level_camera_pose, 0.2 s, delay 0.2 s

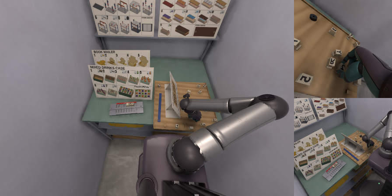R 363 806 331, 0 100 0, 99 0 -16, 9, tips 15 29 123, 15 63 125, 6 44 71, -10 40 63, -21 39 56. Base. Head 3 57. Camera 842, 0 84 54, 100 0 0
R591701333500600500599500484009t500500500i500500500m500500500r500500500l500500500 B500500500 E500500

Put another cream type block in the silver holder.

R591693333500600500599500484000t501517495i502485494m500500496r500500496l500501497
